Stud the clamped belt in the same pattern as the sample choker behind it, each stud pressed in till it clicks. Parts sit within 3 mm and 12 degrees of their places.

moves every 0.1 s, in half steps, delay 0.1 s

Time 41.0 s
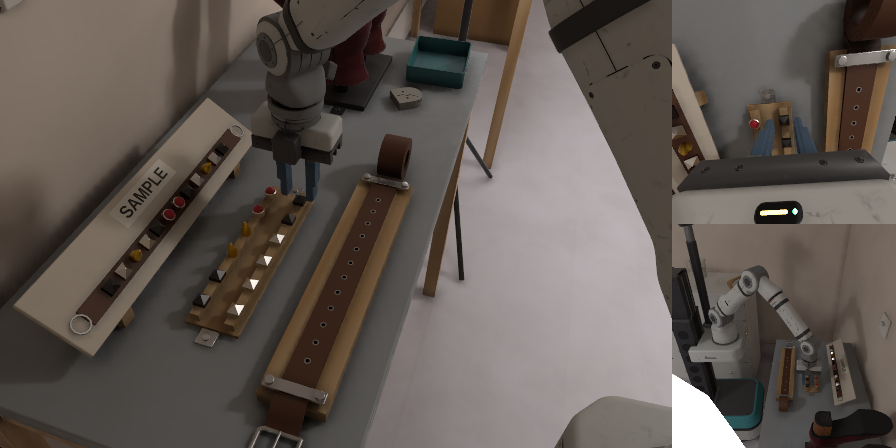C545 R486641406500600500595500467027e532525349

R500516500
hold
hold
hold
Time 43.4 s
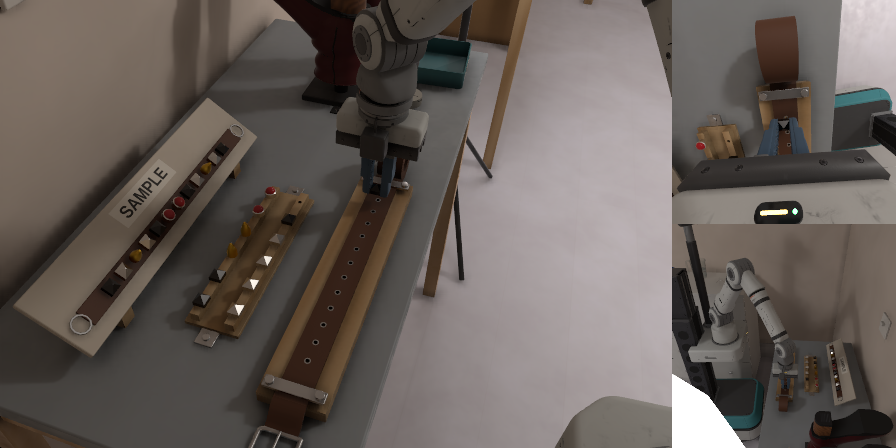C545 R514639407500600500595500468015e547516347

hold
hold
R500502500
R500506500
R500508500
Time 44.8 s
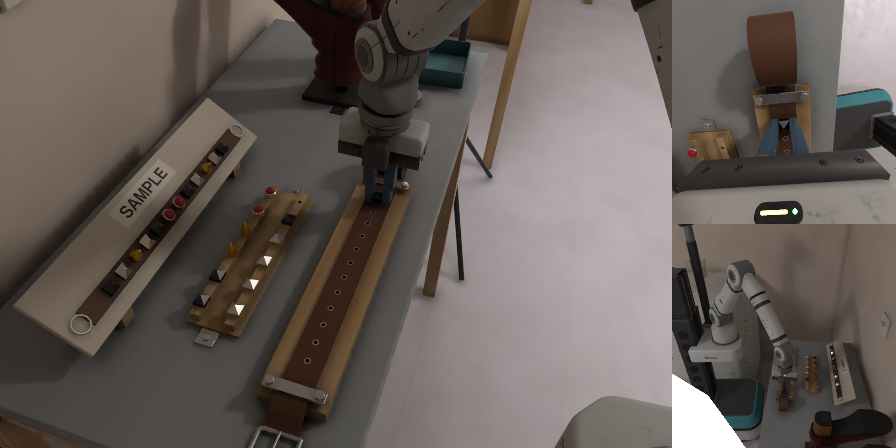C545 R515641407500600500595500468015e547517349

hold
R502498499
R502490499
R499482498
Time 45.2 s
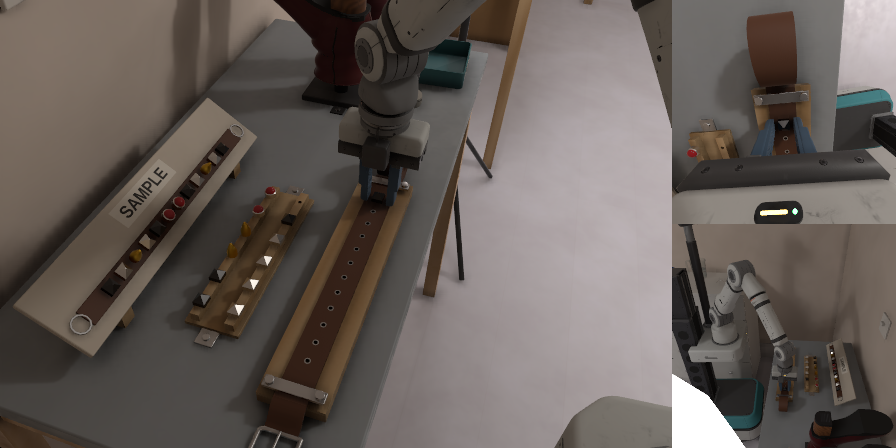C545 R515641407500600500595500468027e547517349

R491476495
R480476490
R460482477
R444492467
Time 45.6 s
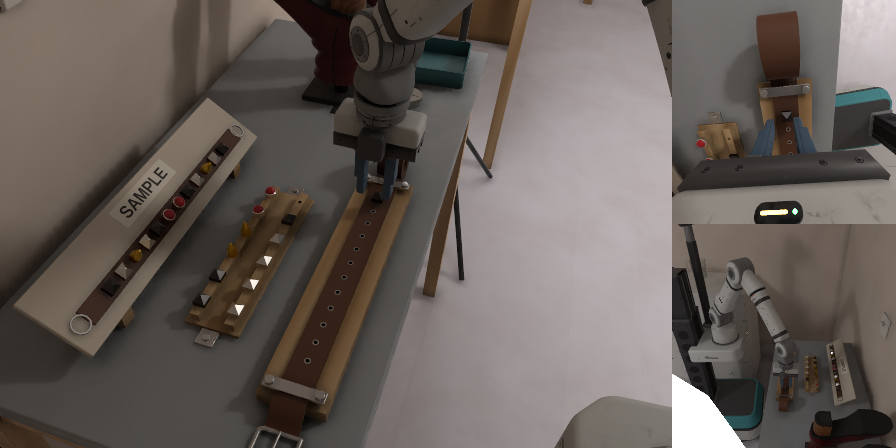C545 R511636404500600500595500468027e546515345

R429500456
R418502453
R414500450
R415500452
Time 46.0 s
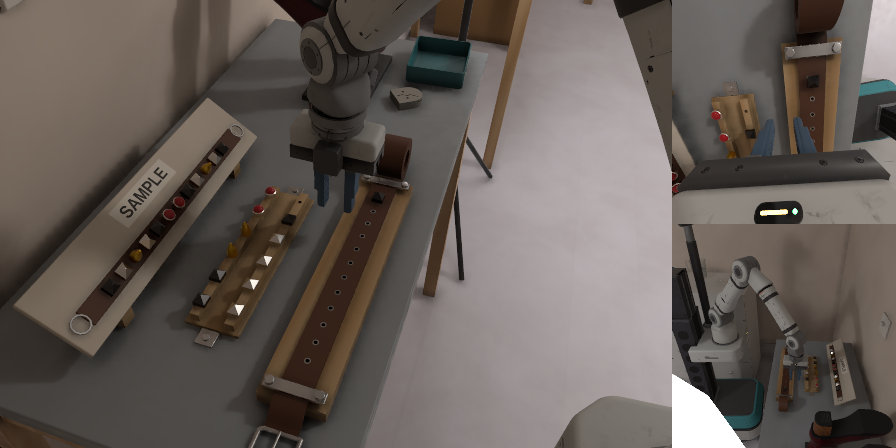C545 R495637395500600500595500467027e538516341

R423508454
R433516461
R451524472
R470526483
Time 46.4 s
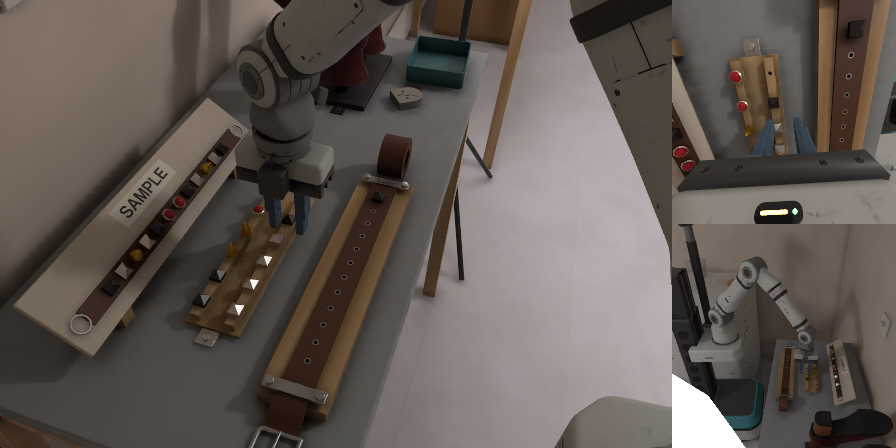C545 R481639387501600500595500468027e531518338

R488522493
R495516498
hold
hold
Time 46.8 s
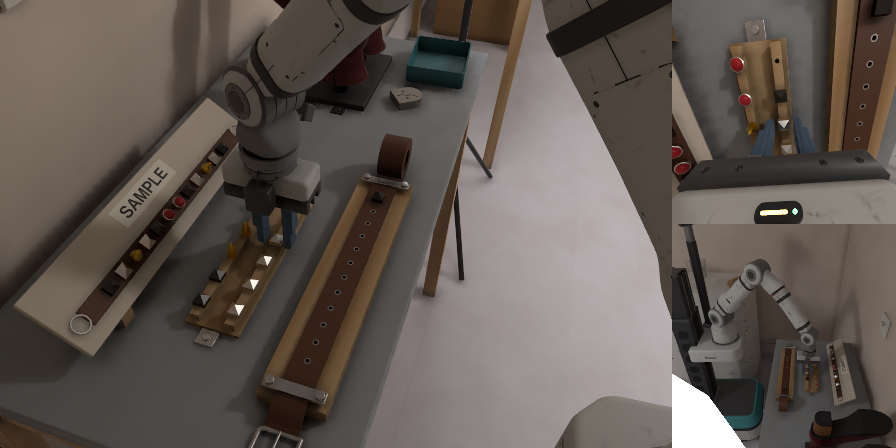C545 R480643386500600500595500468027e528520339

hold
hold
hold
R502500499500500500473
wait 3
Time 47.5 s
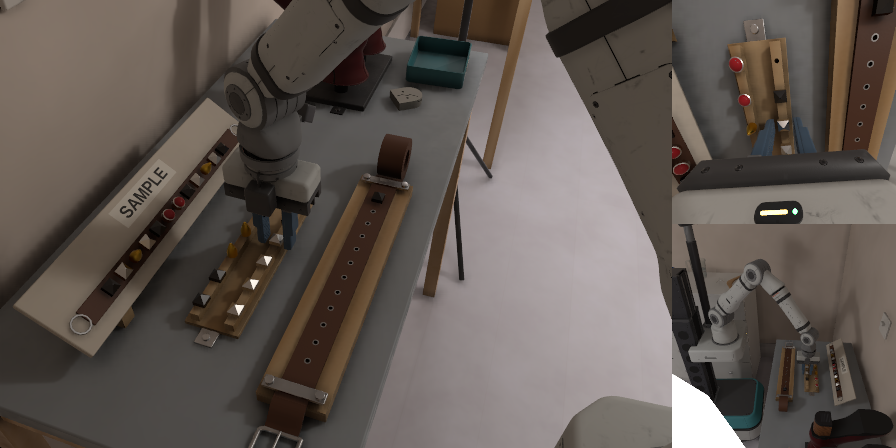C545 R480643386500600500595500468018e529520339

hold
hold
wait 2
R500490500
R501480502
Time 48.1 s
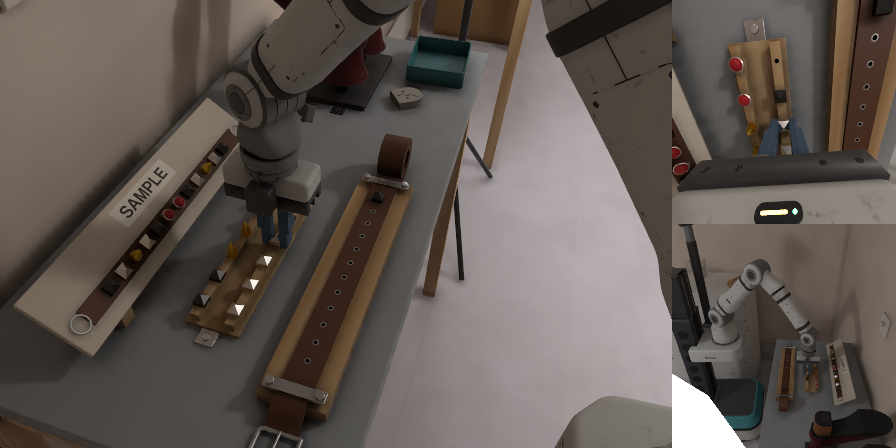C545 R480643386500600500595500468015e529520339

R511468504
R525464510
R549468519
R572476530
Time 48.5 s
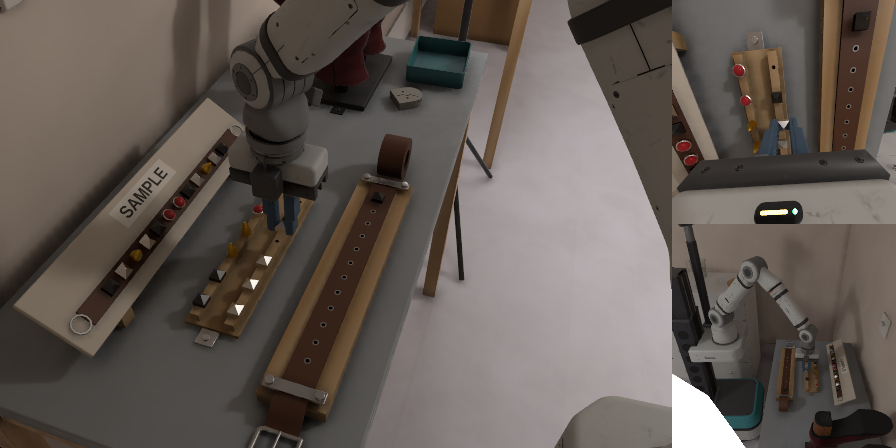C545 R483637388500600500595500468015e532517338

R591488539
R600496543
R597504542
R584510538
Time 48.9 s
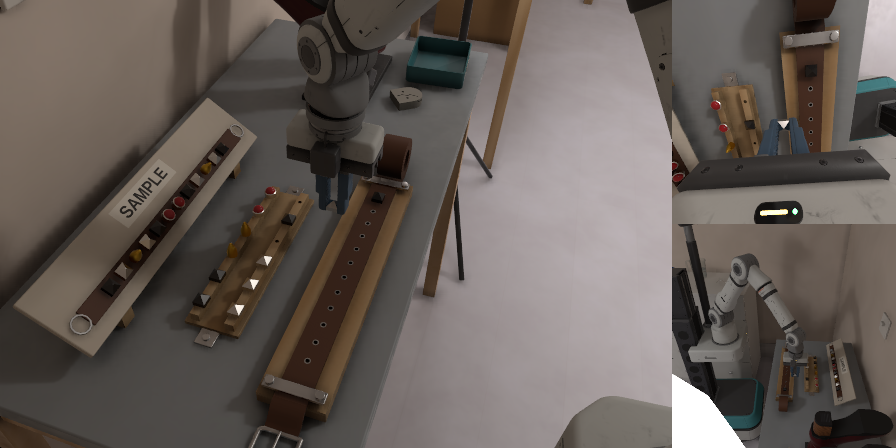C545 R503635397500600500595500467015e543513340

R561520526
R538524515
R517524508
R505518502
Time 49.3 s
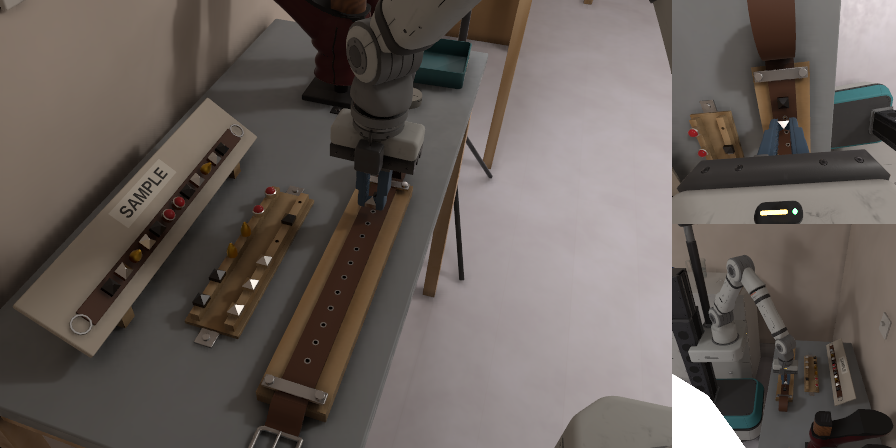C545 R513639400500600500595500468015e546514344

R500514500
R500512500
R500508500
hold
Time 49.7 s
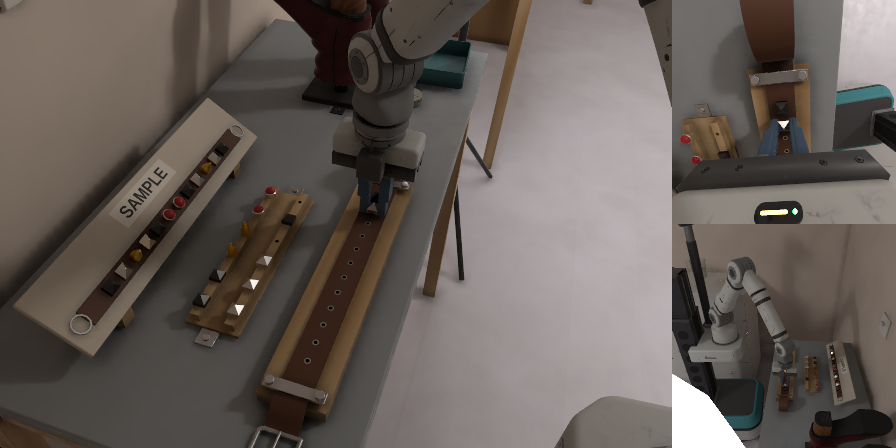C545 R513642400500600500595500468015e546515345

hold
R500500500500500500512
hold
hold
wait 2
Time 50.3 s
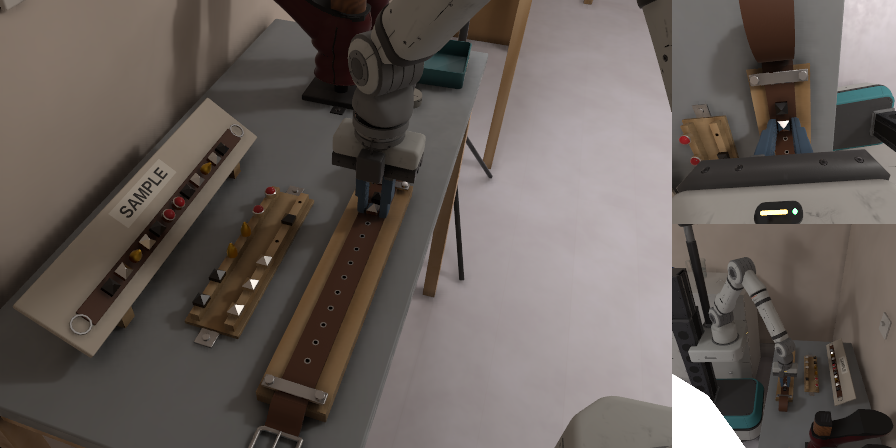C545 R513642400500600500595500468027e546515345

hold
R500498500
R500490500
R499482498
R489474496
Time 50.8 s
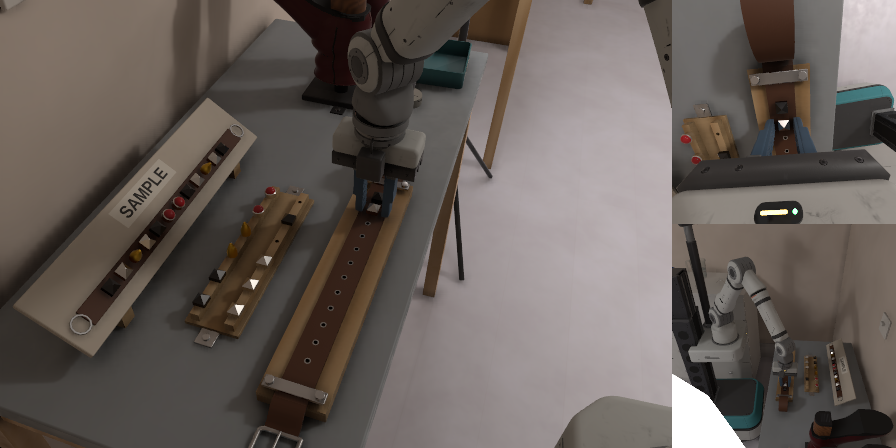C545 R513640400500600500595500468027e546514344

R477474493
R455482490
R435492484
R414500481
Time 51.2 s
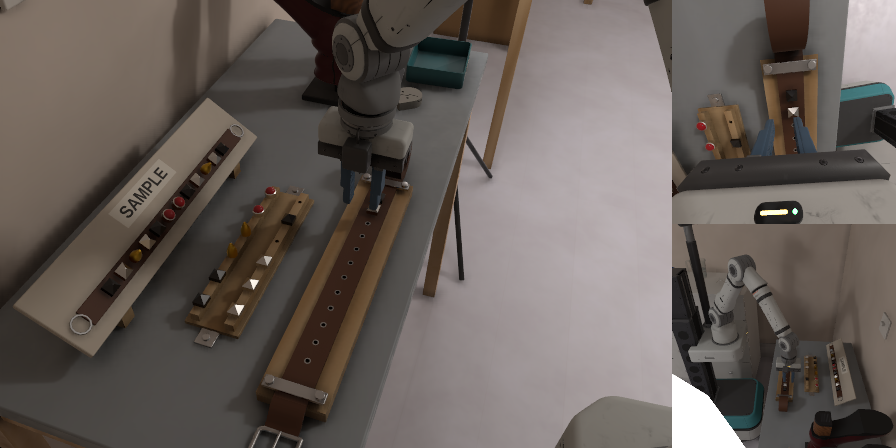C545 R504636398500600500595500468027e543514342

R403500477
R400500476
R400500476
R405500476
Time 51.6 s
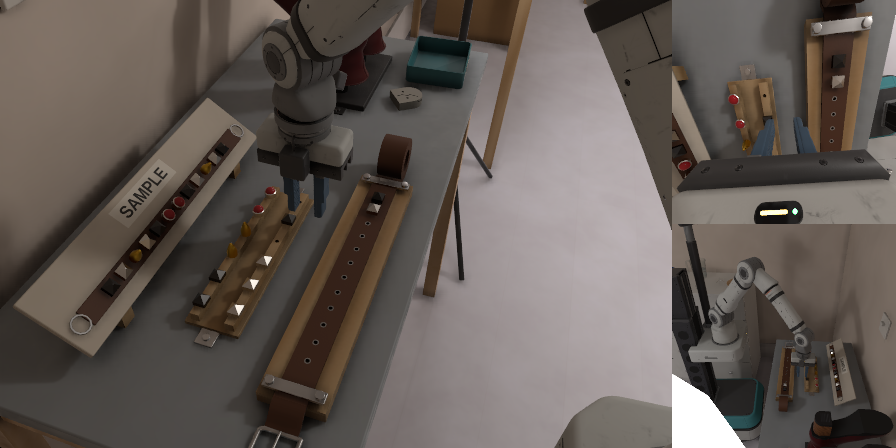C545 R485636394501600500595500467027e533518341

R412500477
R432508483
R453516489
R476524496
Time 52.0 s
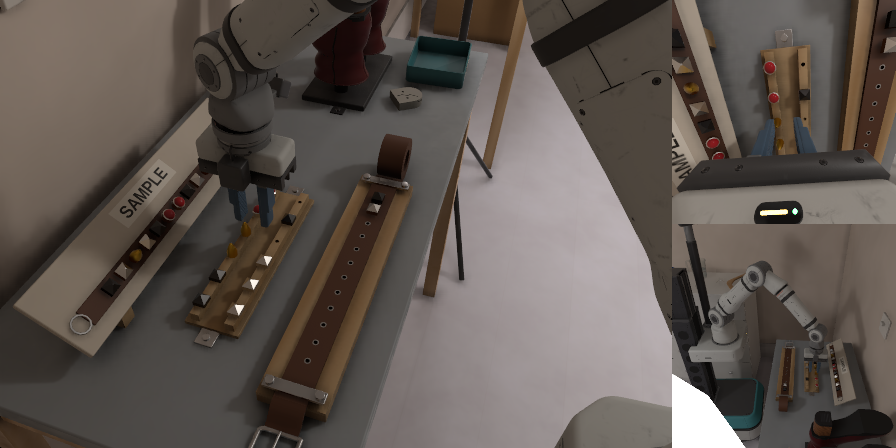C545 R470638391501600500595499467027e525523340

R490526498
R498522501
R500514500
R500508500
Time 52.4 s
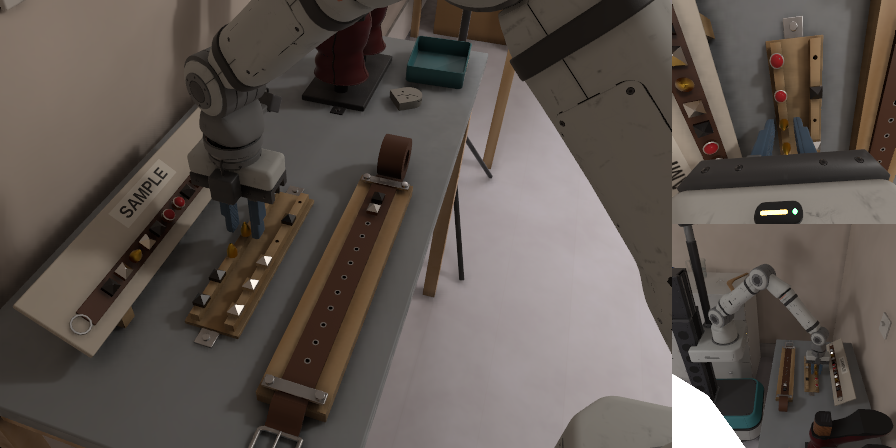C545 R469642390500600500595500468027e523526341

hold
hold
hold
R502498499500500500473
hold
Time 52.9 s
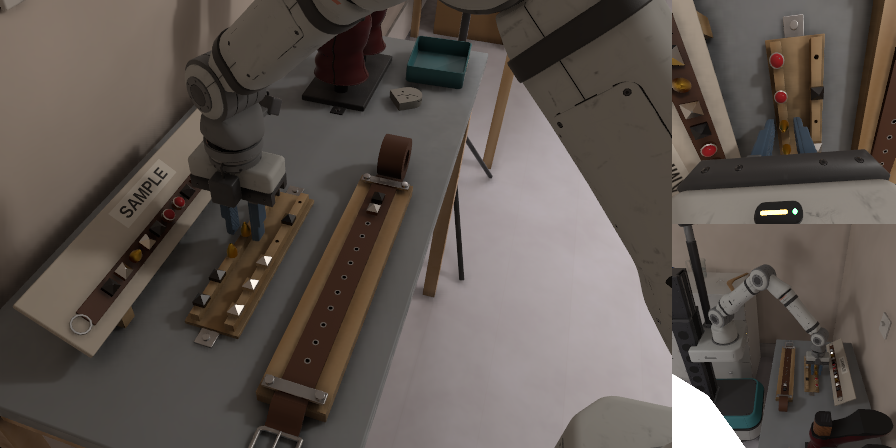C545 R469643390500600500595500468027e523526341

hold
hold
hold
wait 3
R500492500
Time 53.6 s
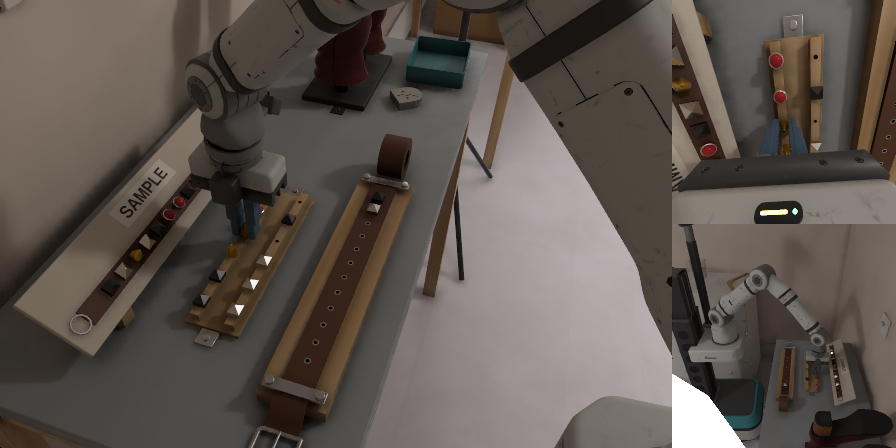C545 R469643390500600500595500468012e523526341

R503482501
R510468502
R523462502
R546466503
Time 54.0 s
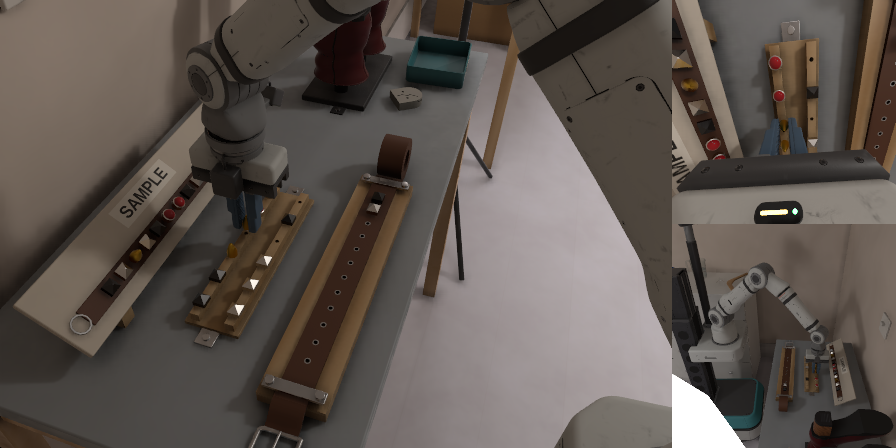C545 R471638391500600500595500468012e526523340

R567476506
R587488510
R597496509
R603500511
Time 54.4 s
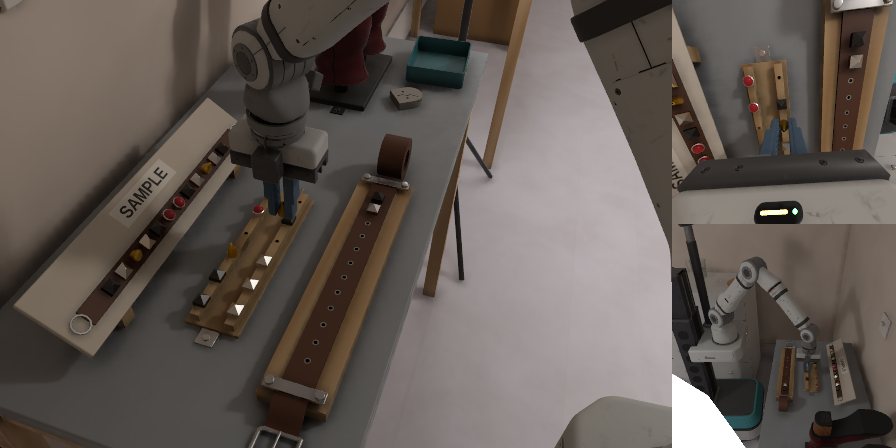C545 R487635392500600500595500468012e535516339

R601500512
R593504509
R579510507
R558518506
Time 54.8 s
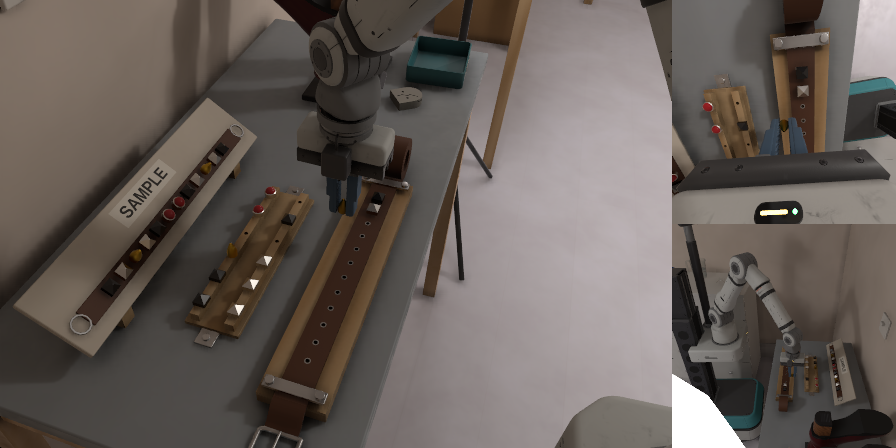C545 R506635394500600500595500468012e544512339

R536522505
R516522501
R504518500
R502516499
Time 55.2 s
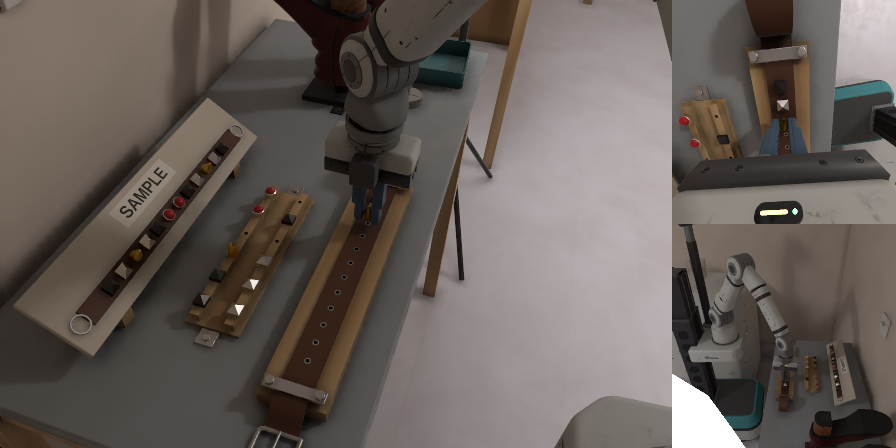C545 R510640394500600500595500468012e545513341

R500512500
R500508500
hold
hold
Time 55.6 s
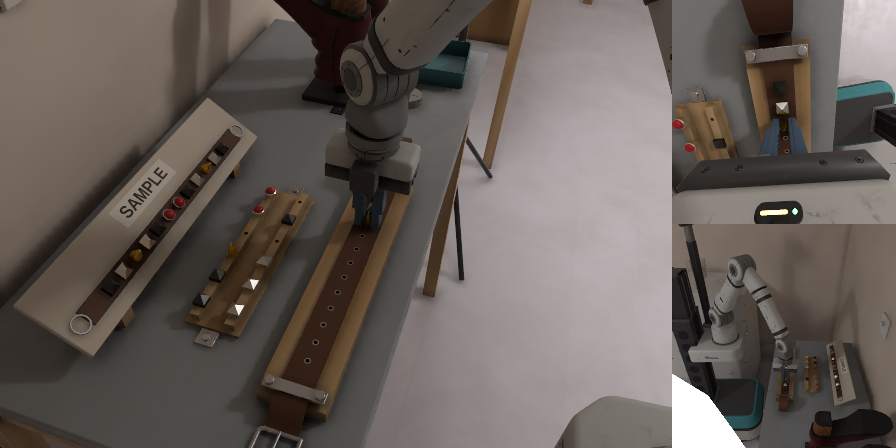C545 R510641394500600500595500468012e545513342

R500500500500500500515
hold
hold
hold
hold
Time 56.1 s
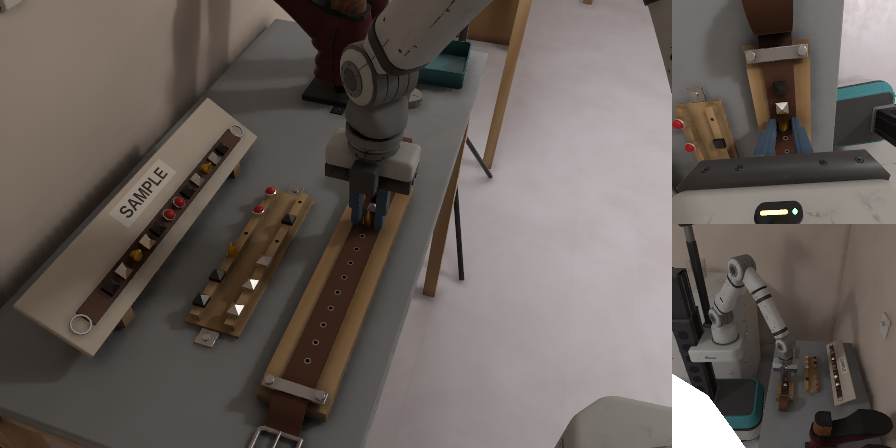C545 R510641394500600500595500468027e545513342

R500500500
R500498500
R500492500
R499482498
R491470495
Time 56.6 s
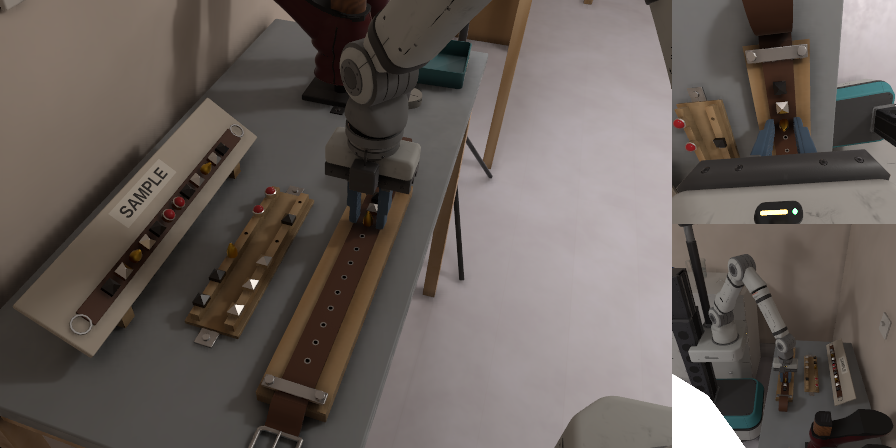C545 R510640394500600500595500468027e545513341

R481466492
R462474480
R447490472
R429498463
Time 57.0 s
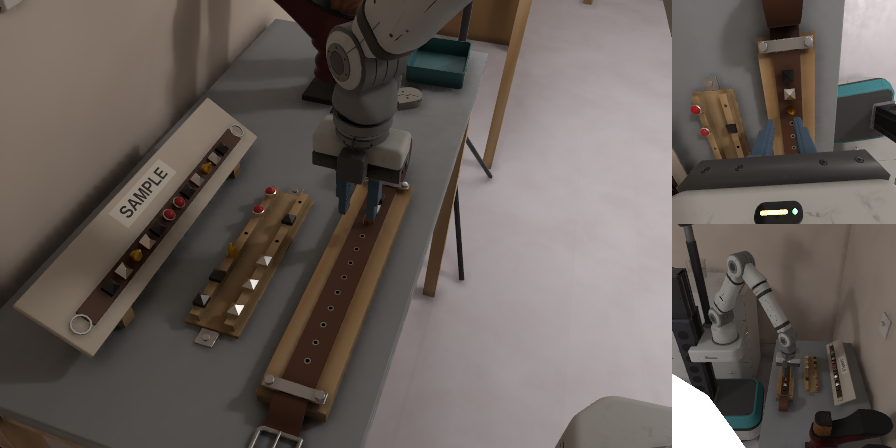C545 R504635391500600500595500468027e544511337

R420502458
R417502455
R418504457
R424512461
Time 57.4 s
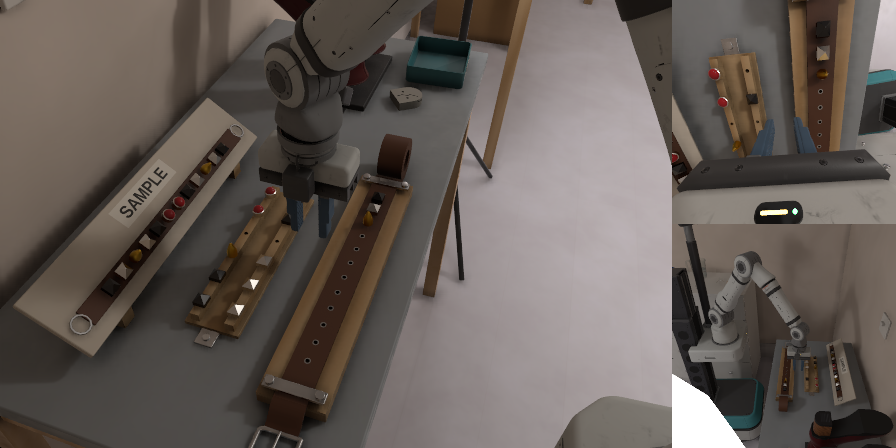C545 R487635382501600501595500468027e535513334

R435524465
R453530476
R471528485
R488522493
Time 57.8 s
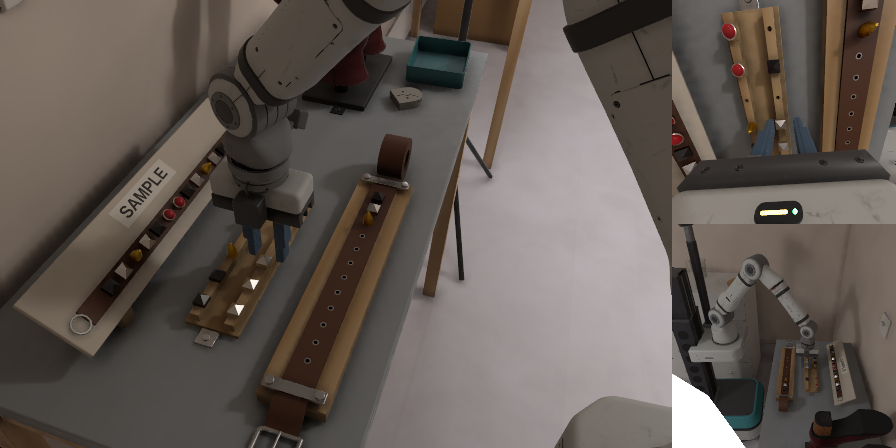C545 R477641377501600500595500468027e528517333

R496516497
hold
hold
hold
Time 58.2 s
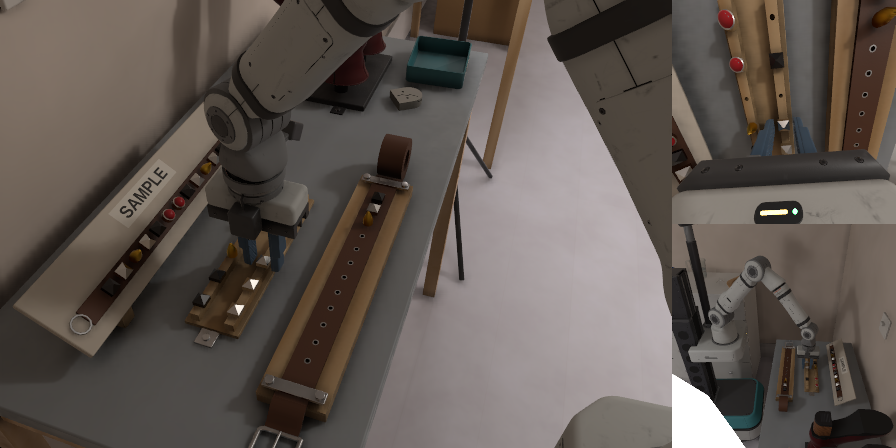C545 R476643377500600500595500468027e527518334

hold
hold
R500500500500500500473
hold
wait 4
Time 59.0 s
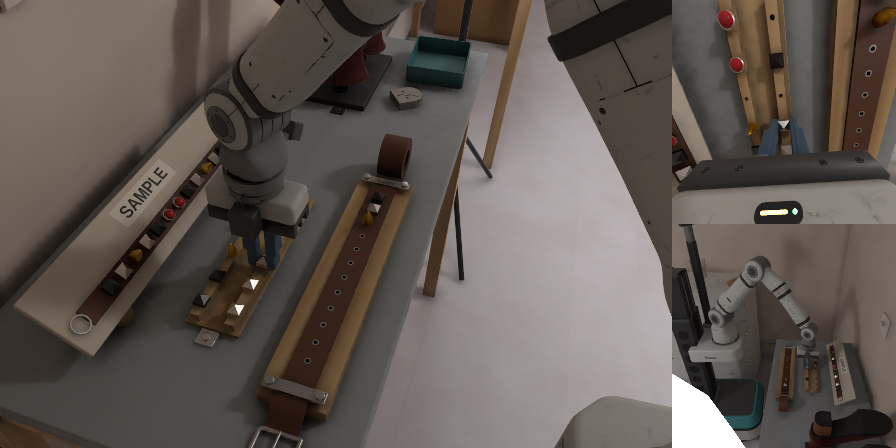C545 R476643377500600500595500468015e527518334

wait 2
R500490500
R503480501
R511468504
R524464509
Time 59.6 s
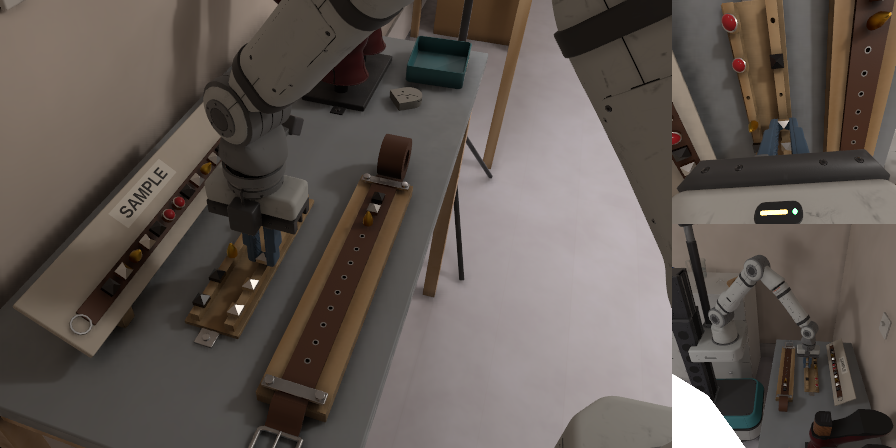C545 R477640377500600500595500468015e528517333

R546464518
R569468525
R589480533
R599494535
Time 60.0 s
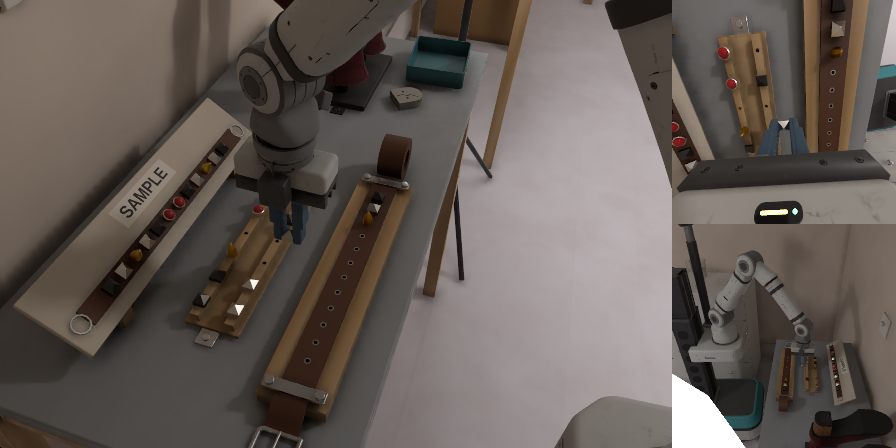C545 R490633382500600500595500468015e538511332

R593510533
R583520530
R559526521
R538526515
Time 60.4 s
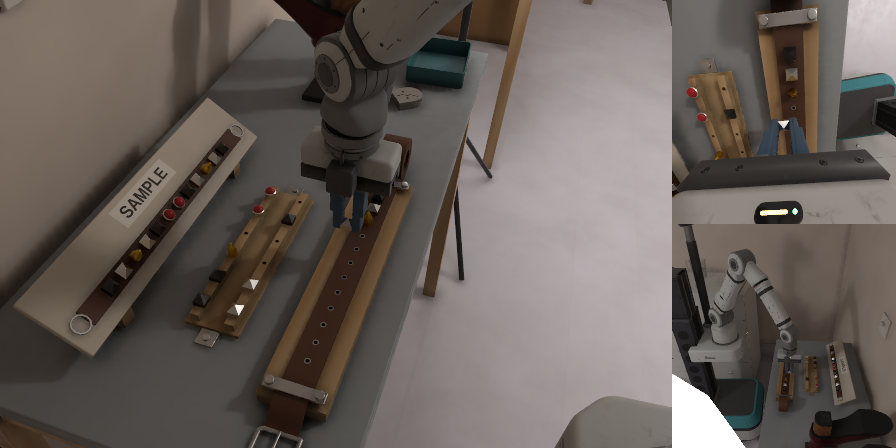C545 R506636387500600500595500468015e545510336

R517522508
R505518502
R500514500
R500512500
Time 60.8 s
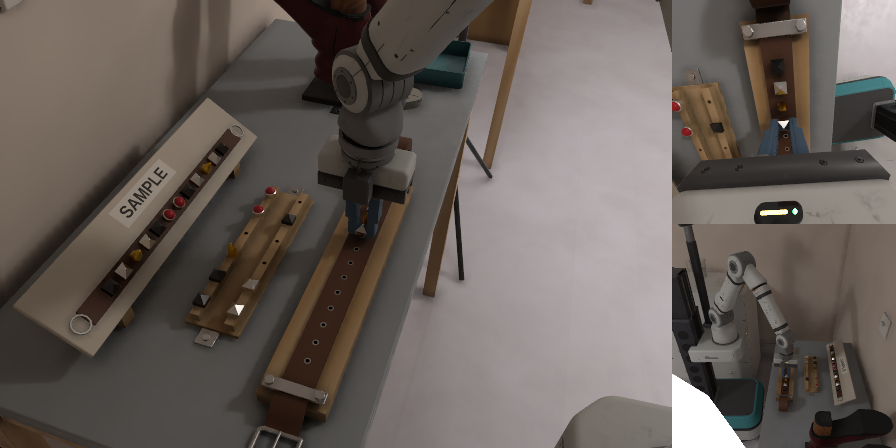C545 R508640388500600500595500468015e544511338

R500508500
hold
hold
hold
R500500500500500500512
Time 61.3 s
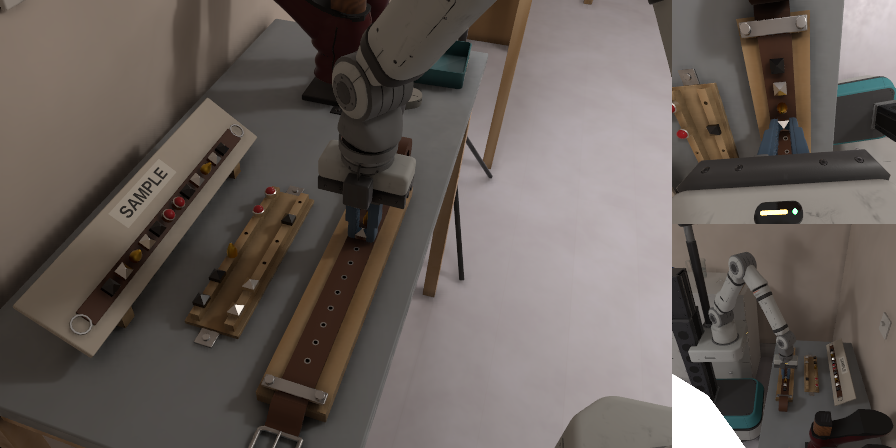C545 R508641388500600500595500468015e544512339

hold
hold
hold
R500494500
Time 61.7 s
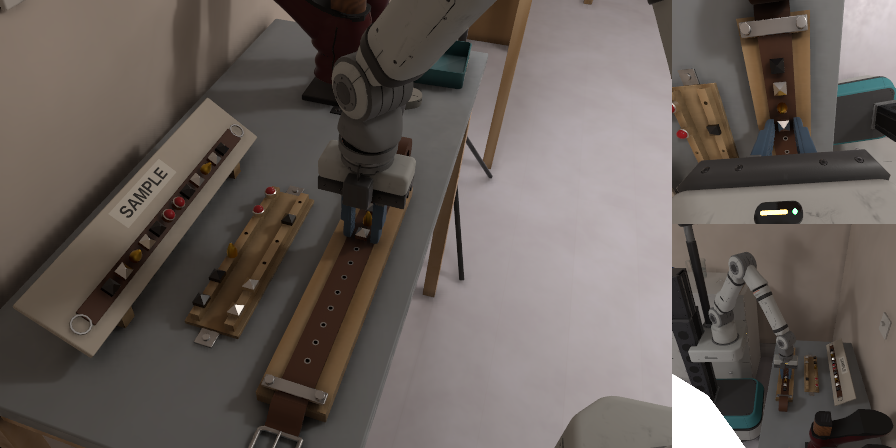C545 R508641388500600500595500468027e544512339

R500486500
R492476502
R478466506
R452470516
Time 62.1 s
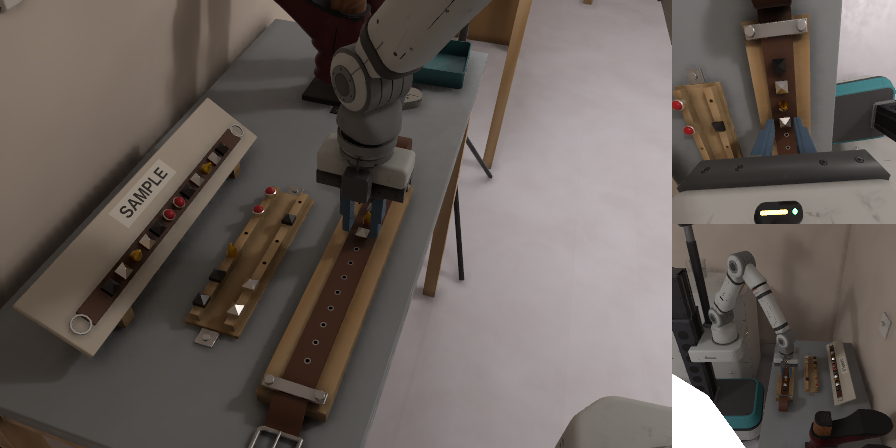C545 R507638388500600500595500468027e545511338

R423484525
R405506529
R404520530
R423528525
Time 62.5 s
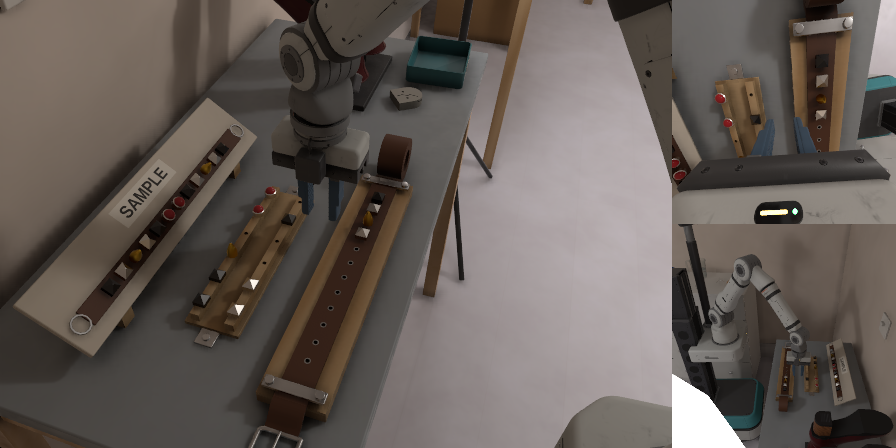C545 R490637394501600500595499468027e536517341

R452530516
R477526508
R492518502
R498512501
